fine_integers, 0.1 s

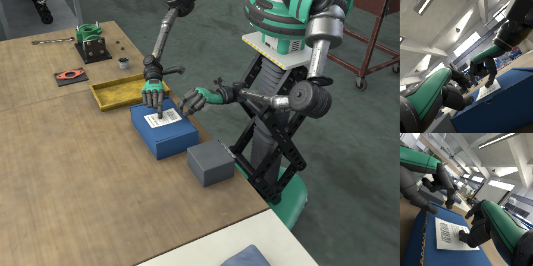R 500 42 99, 23 60 -76, 29 71 64, 19, tips 16 25 122, 15 75 125, 6 44 74, -10 40 66, -21 39 60. L 424 70 109, 83 2 -55, -55 -2 -83, 19, tips 16 -30 124, 24 -63 125, 7 -63 125, -10 -40 66, -21 -39 60. Base. Camera 884 1063 893, -36 -69 -63, -89 46 0
50006,4165,9902,5385,27894,10205,1877,1630,2529,12190,1483,7454,12503,643,4360,7408,-951,4041,6627,-2139,3898,5994,42354,6989,10852,-16453,16007,-8609,1854,1552,-2985,12432,2361,-6329,12522,690,-6349,12474,-967,-4003,6598,-2095,-3925,5981,0,0,0

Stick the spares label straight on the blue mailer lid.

50017,4176,9100,5410,27911,10164,3768,1494,688,12460,1469,7469,12504,642,4361,7419,-952,4043,6633,-2123,3898,6003,44197,10167,10464,-16447,16218,-8476,1895,1536,-2991,12434,2413,-6358,12526,688,-6357,12472,-969,-4006,6571,-2161,-3935,5933,0,-2,1
